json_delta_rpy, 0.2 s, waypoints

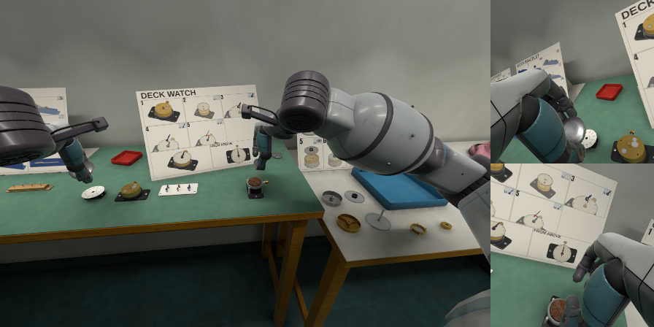R 630 -370 108, 20 13 -97, 83 -56 9, 14, tips 24 34 133, 26 82 135, 8 54 93. L 812 32 143, 35 -9 -93, -93 -12 -34, 45, tips 21 -24 153, 29 -89 154, 6 -89 154. Camera 248 -53 401, 69 -50 -52, -59 -81 0

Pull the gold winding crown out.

{"right": {"position": {"x": -3.5, "y": -5.2, "z": -13.2}, "rotation": {"roll": -3.1, "pitch": 1.6, "yaw": -0.6}, "thumb": {"thumb_x": -0.1, "thumb_y": -0.1, "thumb_z": 0.0}, "index": {"index_x": 0.0, "index_y": 0.1, "index_z": 0.1}, "middle": {"middle_x": 0.0, "middle_y": -0.5, "middle_z": -0.4}}, "left": {"position": {"x": -0.2, "y": -0.1, "z": -0.3}, "grip": 0.26, "thumb": {"thumb_x": 0.9, "thumb_y": -15.0, "thumb_z": -2.8}, "index": {"index_x": 0.3, "index_y": 9.5, "index_z": -1.8}, "middle": {"middle_x": -0.3, "middle_y": 5.1, "middle_z": -1.3}}}
